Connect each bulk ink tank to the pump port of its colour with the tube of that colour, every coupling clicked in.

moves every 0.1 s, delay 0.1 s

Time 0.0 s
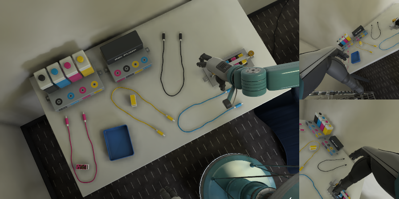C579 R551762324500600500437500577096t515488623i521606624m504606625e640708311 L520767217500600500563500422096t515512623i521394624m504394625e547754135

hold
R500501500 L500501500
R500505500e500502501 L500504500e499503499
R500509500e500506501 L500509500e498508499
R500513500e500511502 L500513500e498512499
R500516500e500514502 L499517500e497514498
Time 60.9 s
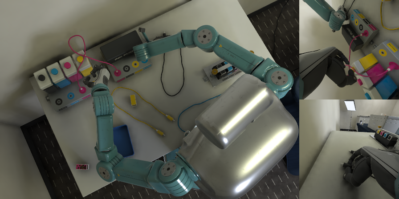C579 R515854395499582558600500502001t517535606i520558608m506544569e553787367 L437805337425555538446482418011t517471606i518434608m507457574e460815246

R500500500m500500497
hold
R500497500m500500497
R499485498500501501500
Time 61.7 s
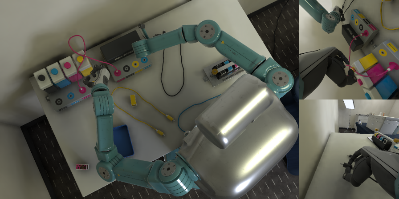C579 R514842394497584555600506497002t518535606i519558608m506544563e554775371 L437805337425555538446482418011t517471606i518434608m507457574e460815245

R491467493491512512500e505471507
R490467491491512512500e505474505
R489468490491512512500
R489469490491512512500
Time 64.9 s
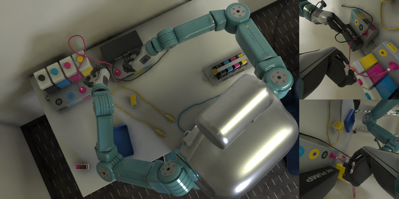C579 R470821355422554532462500407002t518534606i525557608m506545563e583793385 L437805337426555538446482418011t517471606i518434608m507457574e460815245

R498528498t503512495e502522492
R499520500t503507497i498492495e500509496
R500512501500500500500e500505498
R500506500e500503499
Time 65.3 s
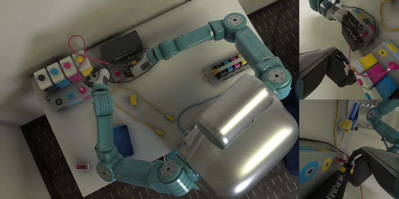C579 R469832354421551534459497409002t518534606i520557607m506546562e583799383 L437805337426555538446482418011t517471606i518434608m507457574e460815246

R500503500i501493496e500502499
Re500501499
hold
hold
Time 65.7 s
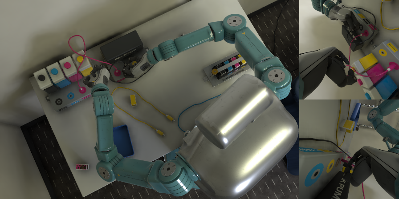C579 R469833354421551533459496409003t519534606i519557607m506546562e583800382 L437805337425555538446482418011t517471606i518434608m507457574e460815245

hold
hold
hold
hold
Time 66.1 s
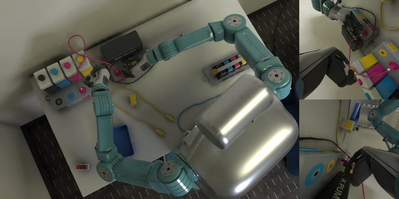C579 R469833354421551533459496409003t520534606i519557607m506546562e583800383 L437805337426555538446482418011t517471606i518434608m507457574e460815245

R500500500503500504500
R500500500506500508500
R500501499507500509500
R500501499507500508500
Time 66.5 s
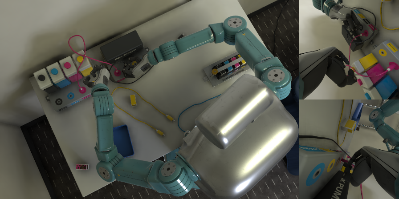C579 R469832354418544536459499409003t520534606i519557607m506546562e585805381 L437805337426555538445482418011t517471606i518434608m507457574e460815245

R500501499507501507500
R501501500506501507500
R501503500504500506500
R500504500503500504500
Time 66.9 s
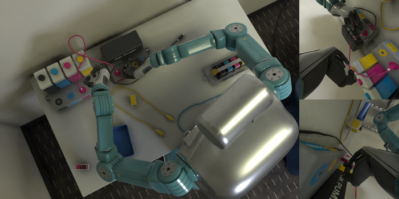C579 R469833354414531540459503409003t520534606i519557607m506546562e588812377 L437805337426555538445482418011t517471606i518434608m507457574e460815245

R500504500502500502500
R500504499
R500504500e501505497
R501503500e502506496
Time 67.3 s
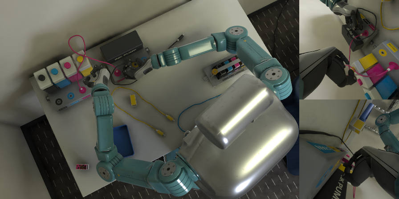C579 R469834354413528541459504409003t520534606i519557607m506546562e589814376 L437805337426555538446482418011t517471606i518434608m507457574e460815245

R502503500e503505497
R501502500e502504498
R500504501
R499505500
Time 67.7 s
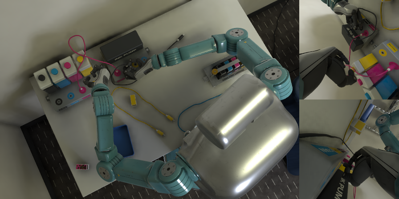C579 R469835354413528541459504409003t520534606i519557607m506546562e589815375 L437805337425555538446482418011t517471606i518434608m507457574e460815246

R500505500t501510496i501490494
Rt502512495i502489493
Rt503514494i503488492
Rt503515493i503486491
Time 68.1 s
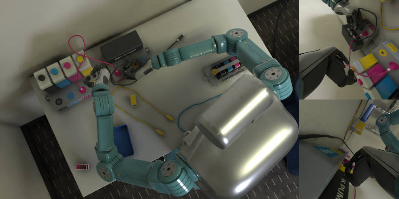C579 R469835354413528540459504409002t519535606i519557607m506546562e589816375 L437805337425555538446482418011t517471606i518434608m507457574e460815246

Rt503517492i503484489
Rt503517491i504483489
Rt504520488i505481486
R500506501499500500500t504523485i505478483
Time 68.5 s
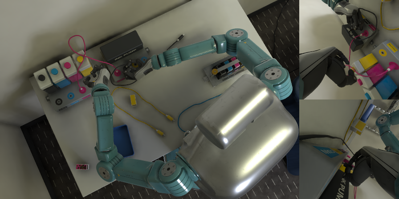C579 R469836354413528541459504409001t518535606i518557607m506546562e589816375 L437805337425555538446482418011t517471606i518434608m507457574e460815246

R500508501t505524485i506478482
R501511501499500500500t504525485i506476482
R501512501499500500500
R501514502
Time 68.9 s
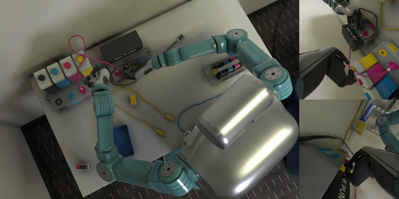C579 R469836354412527540459502409001t518536605i518557607m506546562e590816374 L437805337425555538446482418011t517471606i518434608m507457574e460815246

R501516502499500499500
R501518502t505524483
R501517503499501499500
R502516502
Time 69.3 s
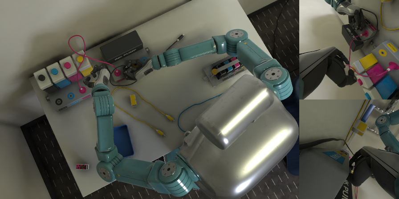C579 R469838354412526539459500409000t516536605i518558608m506546562e590817374 L437805337425555538446482418011t517471606i518434608m507457574e460815246

hold
hold
hold
hold
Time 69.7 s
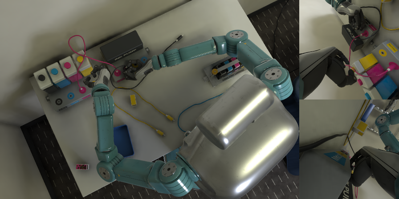C579 R469838354412526539459499409000t515536605i518558608m506546562e590817374 L437805337425555538446482418011t517471606i518434608m507457574e460815246

hold
R502510502
R502504502
R501500502
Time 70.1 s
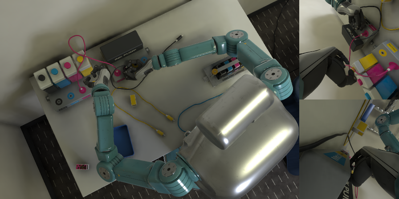C579 R469838354412527539459499409000t515537605i518558608m506546562e590817374 L437805337425555538446482418011t517471606i518434608m507457574e460815246

R501497502
hold
R501498501
hold
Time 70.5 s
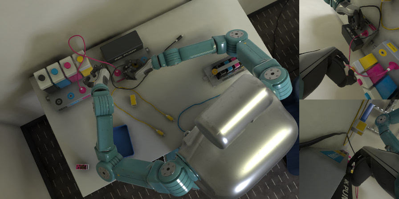C579 R469838354413528540459500409000t517536606i518558608m506546562e590817374 L437805337426555538446482418011t517471606i518434608m507457574e460815246

hold
R500500500500500500500
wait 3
Rt502516491i504484490
Rt500503499i500497499
Rt500499500i500501500
Rt500498500i500501500
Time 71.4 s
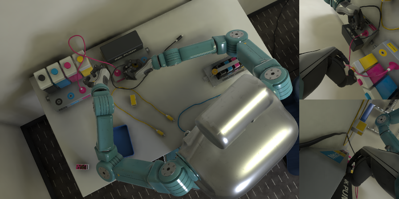C579 R469838354413528540459500409002t517535606i518558608m506546562e590817374 L437805337425555538446482418011t517471606i518434608m507457574e460815246

Rt500498499i500501499
Rt500498500i500502499
Rt500494501i499506499m500499503
Ri499506500m500499506
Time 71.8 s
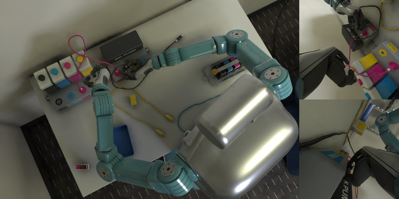C579 R469838354413528540459500409006t517533606i518561608m506546562e590817374 L437805337426555538446482418011t517471606i518434608m507457574e460815246

Rt500497500i499504500
Ri500501500m500500506
Ri500499500m500500506
Rm500499505
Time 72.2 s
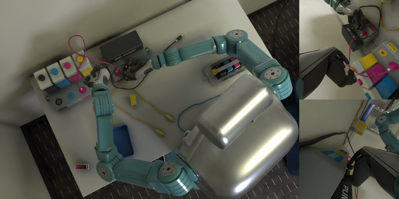C579 R469838354413528540459500409012t517529606i517566608m506544569e590817374 L437805337426555538446482418011t517471606i518434608m507457574e460815246

Rm500500502 L501498501500499498500
Rm500500502 L501493501501497493500
L502488502503496489500
L505484504503495487500
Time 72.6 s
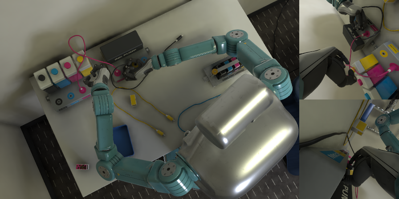C579 R469838354413528540459500409011t517529606i517565608m506544573e590817374 L437803338428560536447487416011t517471606i518434608m507457574e459814248

Rm500500501 L509481506503494485500
L512477509503493484500
L515475510503493483500
L517474511503492483500
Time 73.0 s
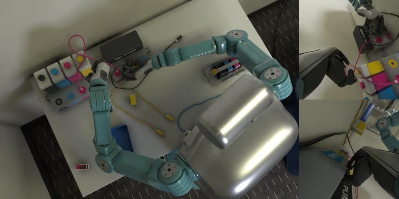C579 R469838354413528540459500409011t517529606i517565608m506544574e590817374 L442795340440573533454502411011t517471606i518434608m507457574e459810259

R502499500 L520474513502492483500
R507498498 L522474514502492483500
R512495496 L524475515502492484500
R517490493 L525477516502492484500
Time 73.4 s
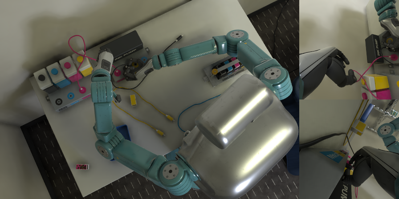C579 R471837354413528540459500409011t517529606i517565608m506544574e592818374 L451784346457585530467515407011t517471606i518434608m507457574e461803272

R519484493 L527480517501492483500e506483525
R517476496 L529484518501492483500e502481518
R516469501 L529488519501491484500e500482512
R517462505 L530493519501491484500e500484509
